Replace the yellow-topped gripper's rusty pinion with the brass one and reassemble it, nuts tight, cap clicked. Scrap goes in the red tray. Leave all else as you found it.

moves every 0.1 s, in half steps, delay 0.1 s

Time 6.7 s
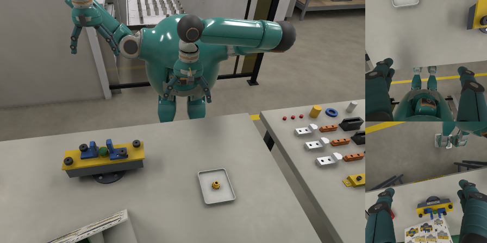C544 R427598438499600499600501501126t500425646i512574647m488574647e389563499 L507624407500600501400500498126t500575645i512426647m488426647e578578427

hold
R500494502e503492505 L500494500
R500480502498500500500e512472515 L500478502498500500500e499500494
R501464504e519448526 L499460504e496494493
R501450504e523434527 L500448502498500500500e493480498
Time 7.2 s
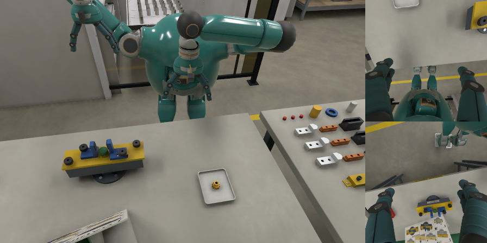C544 R427595439499600499600501501126t500425646i512574647m488574647e390561500 L507620407500600500400500498126t500575645i512426647m488426647e578577426

R501440504498500499500e527430526 L500440502e491466504
R499448502e522436523 L500448502e492464508
R499454502e519438520 L500452502498500499500e495462512
R500460502e517440516 L500458500e495462514
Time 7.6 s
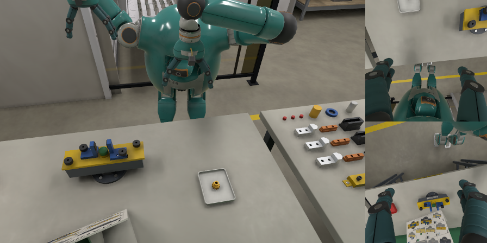C544 R427583440500600498600500501126t500425646i512574647m488574647e396547506 L507608408500600499400500498126t500575645i512426647m488426647e576571427

R500460502498500500500e512442514 L500462500e494464516
R500460500e509444510 L500462500e494464518
R499464496500500500500e509444504 L500466498502500501500e493466520
R500480492502500500500e510446498 L499484496e493476520
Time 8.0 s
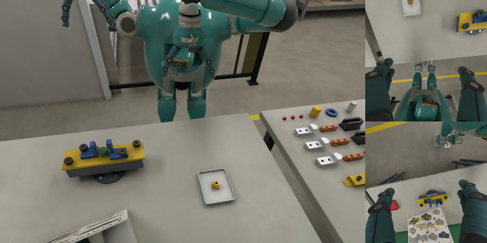C544 R427574440499600497600501501126t500425646i512574647m488574647e399534509 L507599408501600498400500498126t500575645i512426647m488426647e575563430

R499498490504500501500e506466492 L500504494504500499500e493496512
R500506492 L500510494
hold
hold
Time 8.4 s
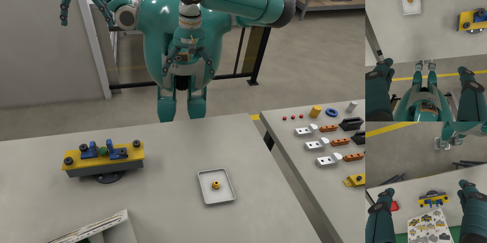C544 R427574438499600500600501501126t500425646i512574647m488574647e400526508 L507600407501600501400501498126t500575645i512426647m488426647e574561433

hold
hold
B502498502
B505492505
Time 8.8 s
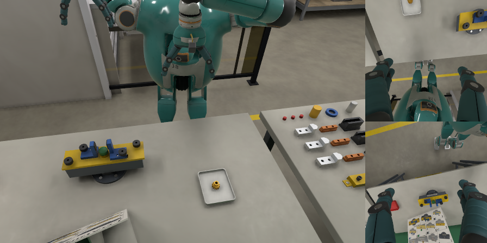C544 R427573439499600499600501501126t500425646i512574647m488574647e400526508 L507599407501600501400501498126t500575645i512426647m488426647e574561433

B510486509
B514480512
B518475516
B521471519
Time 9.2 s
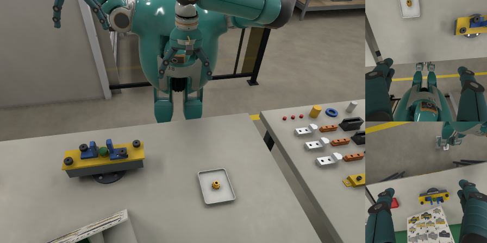C544 R422573431499600499600501504126t500425646i512574647m488574647e395526501 L504599402501600500400501495126t500575645i512426647m488426647e570561431

B523468521
B525466522
B525465522
B525466522
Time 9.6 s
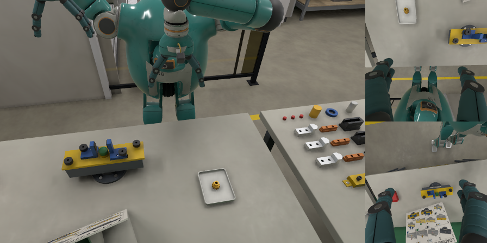C544 R414573416499600499599501511126t500425646i512574647m488574647e383526485 L498599392501600501401501489126t500575645i512426647m488426647e562561425

L500500500 B523468521
B521471519
B518475516
B514480513
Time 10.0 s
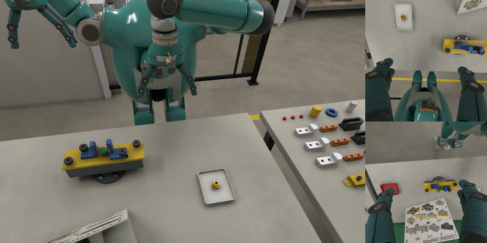C544 R407573400499600499599501517126t500425646i512574647m488574647e372526466 L492599381501600501402501483126t500575645i512426647m488426647e554561418

B510486510
B506492506
L502498504500500502500
hold
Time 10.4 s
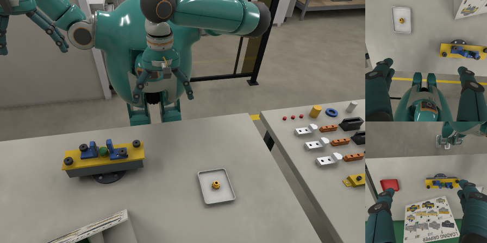C544 R405573393499600499598501519126t500425646i512574647m488574647e367526457 L490599377501600501402501480126t500575645i512426647m488426647e551561415

hold
R500500500
hold
hold
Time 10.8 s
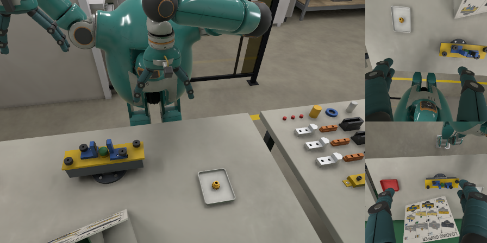C544 R405573394499600499598501519126t500425646i512574647m488574647e367526458 L490599378500600501402500480126t500575645i512426647m488426647e551561415

hold
hold
L500500500
R494500498
R484502497498502498500
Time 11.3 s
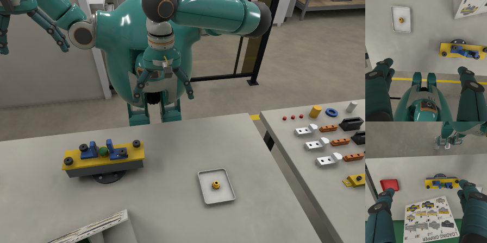C544 R405573394499600499598501519126t500425646i512574647m488574647e367526457 L490599377500600501402500480126t500575645i512426647m488426647e551561415

R470502494496502496500
R457504493496502494500
R447510492495504492500
R439516488495504492500
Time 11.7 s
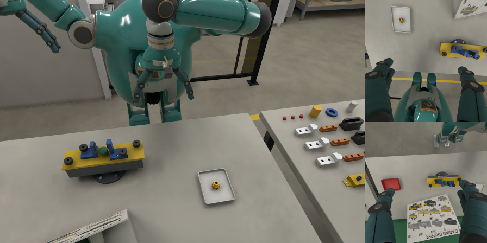C544 R398574393503600496598498518126t500425646i512574647m488574647e361530458 L490599377500600501402500480126t500575645i512426647m488426647e551561415

R435524486495502492500
R437534482497500490500
R442546480499498490500
R452556475499494492500e453562481
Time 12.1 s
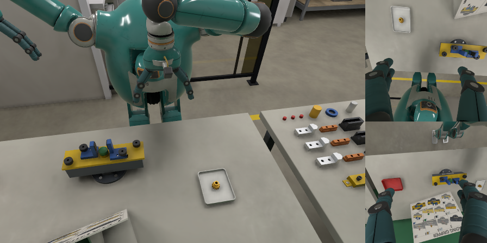C544 R384580389510599494598491517126t500425646i512574647m488574647e350540459 L490599377500600501402500480126t500575645i512426647m488426647e551561415

R464564470500490494500e454572467
R480570465502486496500e461572455
R495572462504482498500e470570446
R511572461504478500500e482564439
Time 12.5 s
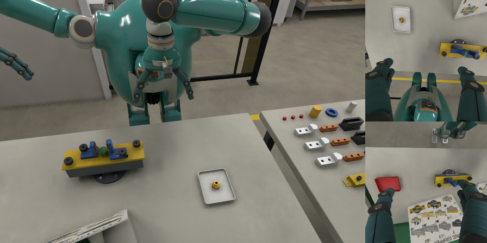C544 R378594383516599495596486525126t500425646i512574647m488574647e340555452 L490599377500600501402500480126t500575645i512426647m488426647e551561415

R527570460502476502500e493558432
R537562461500474506500e503548430
R546552463501472508500e511536431
R550546464499472510500e519526432
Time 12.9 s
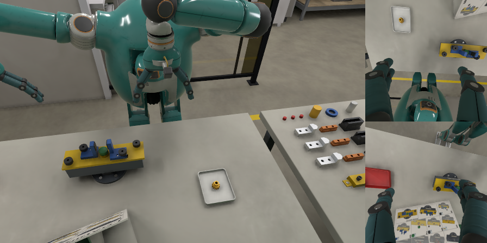C544 R384608374514599500590487542126t500425646i512574647m488574647e338567438 L490599377500600501402500480126t500575645i512426647m488426647e551561415

R548540469499474510500e526520436
R546530473499476510500e526510444
R543522477497478510500e523506456
R535516484495482510500e523502462
